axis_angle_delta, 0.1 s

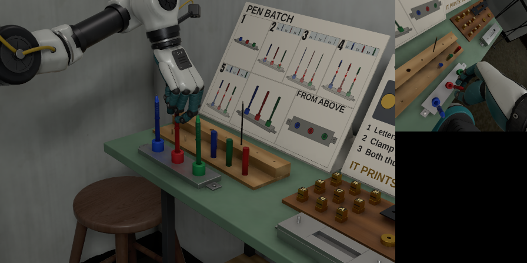R 470 -410 122, 3 31 -95, -11 -94 -31, 13, tips 15 33 124, 24 61 126, 6 61 125, -10 42 63, -22 40 57. Base. Camera -444 -1088 579, 75 52 -40, 57 -82 0

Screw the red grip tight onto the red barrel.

position: -0.1 0.0 0.0; rotation: 0.00 0.00 1.00 32.5; gripper: 1.3; thumb: 0.0 0.0 0.0; index: 0.0 0.0 0.0; middle: 0.0 0.0 0.0; ring: 0.0 0.0 0.1; little: 0.0 0.0 0.2
base: 0.0 0.0 0.0
